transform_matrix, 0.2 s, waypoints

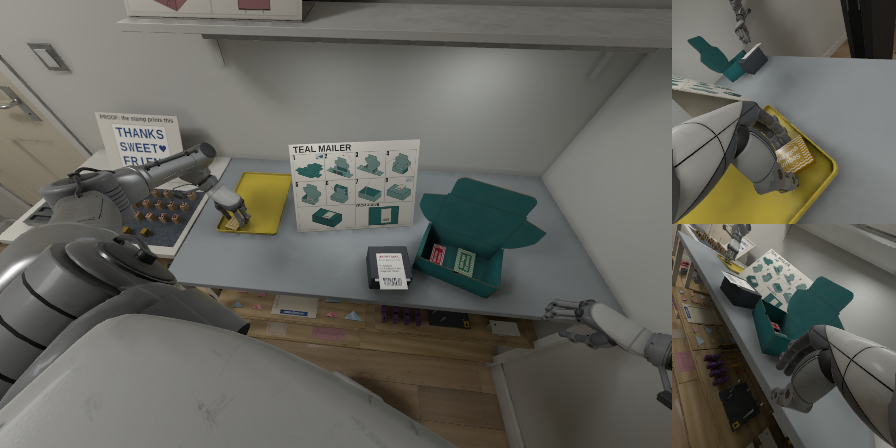R 536 -361 86, 15 24 -96, 50 82 28, 28, tips 15 28 134, 26 72 135, 7 72 135, -11 43 71. L 444 622 20, 0 -1 -100, -12 99 -1, 43, tips 13 -16 134, 25 -75 136, 7 -75 135, -11 -43 66. Base. Head 28 52. Camera 120 36 717, 54 29 -79, 47 -88 0
right matrix: -0.852 0.503 0.146 0.536 0.524 0.817 0.240 -0.361 0.002 0.281 -0.960 0.086; gripper: 0.028; thumb: 0.015 0.028 0.134; index: 0.026 0.072 0.135; middle: 0.007 0.072 0.135; ring: -0.011 0.043 0.071
left matrix: -0.993 -0.117 0.001 0.444 -0.117 0.993 -0.013 0.622 0.001 -0.013 -1.000 0.020; gripper: 0.043; thumb: 0.013 -0.016 0.134; index: 0.025 -0.075 0.136; middle: 0.007 -0.075 0.135; ring: -0.011 -0.043 0.066
base: 0.000 0.000 0.000
head: 0.493 0.903

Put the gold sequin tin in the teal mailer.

right matrix: -0.853 0.502 0.145 0.536 0.523 0.818 0.240 -0.361 0.002 0.281 -0.960 0.086; ring: -0.011 0.044 0.071
left matrix: -0.993 -0.118 0.001 0.443 -0.117 0.993 -0.022 0.621 0.002 -0.022 -1.000 0.020; gripper: 0.028; thumb: 0.014 -0.034 0.131; index: 0.025 -0.069 0.134; middle: 0.006 -0.068 0.133; ring: -0.011 -0.044 0.063
head: 0.491 0.903
